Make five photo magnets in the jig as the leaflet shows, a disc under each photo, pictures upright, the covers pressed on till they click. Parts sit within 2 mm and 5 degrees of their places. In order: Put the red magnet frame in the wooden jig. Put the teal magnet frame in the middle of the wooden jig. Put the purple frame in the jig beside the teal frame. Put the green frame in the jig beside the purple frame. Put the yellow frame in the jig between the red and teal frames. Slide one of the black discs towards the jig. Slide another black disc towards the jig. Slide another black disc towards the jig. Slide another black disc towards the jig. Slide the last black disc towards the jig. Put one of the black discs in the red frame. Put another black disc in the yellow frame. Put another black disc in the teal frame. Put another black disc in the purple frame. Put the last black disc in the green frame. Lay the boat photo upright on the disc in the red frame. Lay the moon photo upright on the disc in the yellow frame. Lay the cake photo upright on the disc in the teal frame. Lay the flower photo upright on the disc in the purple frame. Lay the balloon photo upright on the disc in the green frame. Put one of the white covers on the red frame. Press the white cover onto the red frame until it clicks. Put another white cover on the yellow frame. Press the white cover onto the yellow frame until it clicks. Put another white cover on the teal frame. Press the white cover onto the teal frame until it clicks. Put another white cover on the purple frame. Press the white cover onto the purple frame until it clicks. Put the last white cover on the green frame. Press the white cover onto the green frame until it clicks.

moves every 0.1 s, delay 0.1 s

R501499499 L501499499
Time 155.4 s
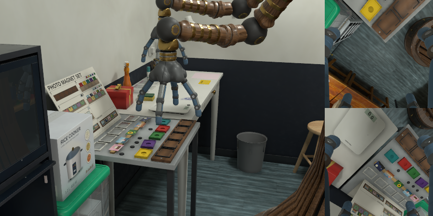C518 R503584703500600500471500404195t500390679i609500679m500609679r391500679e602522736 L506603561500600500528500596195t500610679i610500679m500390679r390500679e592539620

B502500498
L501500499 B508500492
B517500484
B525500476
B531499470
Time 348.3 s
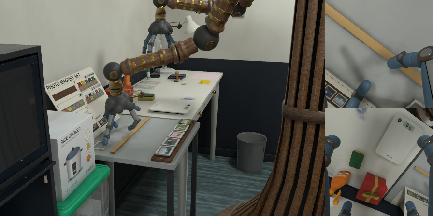C518 R498584760500600500447500415195t500390679i609500679m500609679r391500679e602522765 L456651643510597521590501456052t500536667i646500658m500463666r356500659e548548637

L502497500r503500503
L502493500
L501493499r496500496
Lr496500496
L501499499
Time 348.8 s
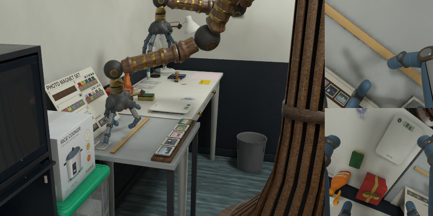C518 R498584760500600500447500415195t500390679i609500679m500609679r391500679e602522765 L457649643510597521590501456052t500536667i646500658m500463666r355500659e549548637

hold
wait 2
L498496495498499500500
L495493488497498500500
L490494476496497500500
L485497466494496500500e482496494
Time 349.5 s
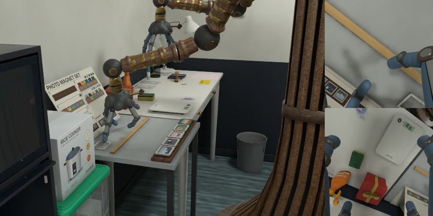C518 R498584760500600500447500415195t500390679i609500679m500609679r391500679e602522765 L455647639510598519591499457052t500536667i646500658m500463666r354500657e547548636

L482499459494496501500e478495492
L480500457494496501500
L480501455493496501500
L481504457493496501500
L486513468493496501500
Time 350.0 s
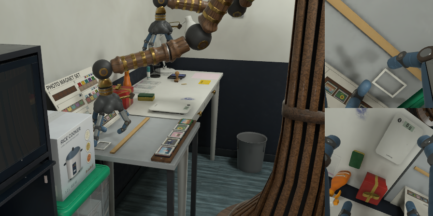C518 R498584760500600500447500415195t500390679i609500679m500609679r391500679e602522765 L444647616508599508593495465052t500536667i646500658m500463666r354500657e536546629

L491521480494496502500
L496520491495496502500
L500514497495497501500
L503507499r498500498
L504502499
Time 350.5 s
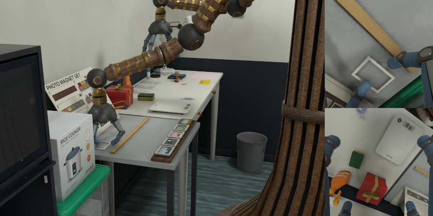C518 R498584760500600500447500415195t500390679i609500679m500609679r391500679e602522765 L441656609507600498595492471052t500536667i646500658m500464666r357499660e531546625

L504501498r497501498
L504500498r498501499
L504499499r496501497
L502498499500499501500e499498504
L497495500501498504500r492502493
